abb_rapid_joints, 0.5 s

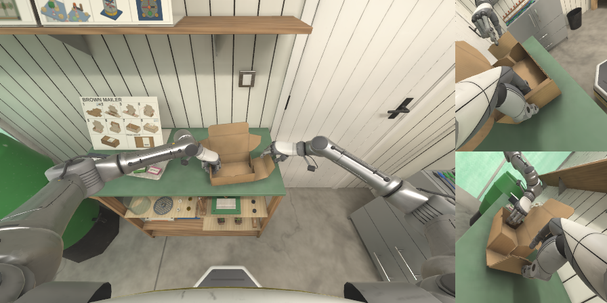R joints 29 54 -37 102 104 -41 -59, 614 -196 105, 23 38 -90, 21 88 42, 26, tips 14 21 134, 17 80 136, 7 47 80, -11 43 72. L joints 49 41 -65 97 78 -54 -31, 591 81 35, 0 6 -100, -5 100 6, 4, tips 17 -40 134, 23 -60 135, 7 -59 135, -11 -58 131. Torso joints 859. Base. Head 0 48. Camera 133 -1 696, 67 0 -74, 0 -100 0
T_ROB_R: MoveAbsJ [28.7,54.4,-37.1,102.0,103.8,-41.2,-59.0], vmax, fine, tool0;
T_ROB_R: g_MoveTo 26.1;
T_ROB_R: Set_thumb [13.7,21.2,134.2];
T_ROB_R: Set_index [16.5,80.0,135.8];
T_ROB_R: Set_middle [6.7,47.0,80.0];
T_ROB_R: Set_ring [-10.9,43.4,71.6];
T_ROB_L: MoveAbsJ [49.0,40.8,-64.7,97.4,78.1,-53.8,-31.2], vmax, fine, tool0;
T_ROB_L: g_MoveTo 3.5;
T_ROB_L: Set_thumb [16.8,-39.9,133.7];
T_ROB_L: Set_index [23.4,-59.9,134.6];
T_ROB_L: Set_middle [7.0,-59.3,134.8];
T_ROB_L: Set_ring [-10.9,-57.8,131.5];
Set_torso [858.8];
Set_base [0.0,0.0,0.0];
Set_head [0.0,47.9];

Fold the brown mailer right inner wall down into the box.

T_ROB_R: MoveAbsJ [36.5,49.2,-38.6,100.4,106.6,-50.7,-60.7], vmax, fine, tool0;
T_ROB_R: g_MoveTo 23.2;
T_ROB_R: Set_thumb [14.7,23.9,133.6];
T_ROB_R: Set_index [15.6,80.1,135.8];
T_ROB_R: Set_middle [6.6,47.3,79.9];
T_ROB_R: Set_ring [-10.4,43.0,71.7];
T_ROB_L: MoveAbsJ [48.8,40.6,-64.9,97.1,78.0,-53.7,-31.3], vmax, fine, tool0;
T_ROB_L: g_MoveTo 0.0;
T_ROB_L: Set_thumb [20.4,-73.3,117.3];
T_ROB_L: Set_index [22.1,-42.2,126.8];
T_ROB_L: Set_middle [6.2,-49.8,130.0];
T_ROB_L: Set_ring [-10.8,-51.5,128.9];
Set_base [0.1,-0.1,0.0];
